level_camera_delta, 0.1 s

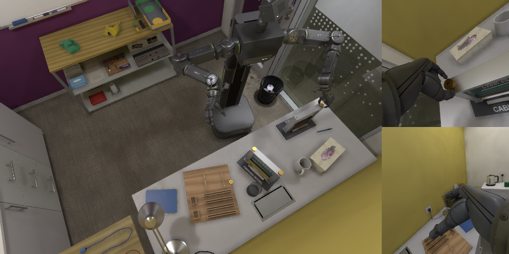R 120 995 523, 45 53 -72, -72 -26 -64, 81, tips 13 -10 103, 18 89 104, 3 90 105, -11 90 102, -24 88 86. L 872 1303 788, 0 100 0, -66 0 75, 19, tips 13 -17 104, 13 -62 105, 6 -37 62, -8 -34 55, -18 -33 49. Base. Camera 2291, -2 90 43, 100 2 0

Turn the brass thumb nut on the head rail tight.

R500500501 L500500501500500500501t500500500i500501500m500500500r500500500l501501501 B500500500
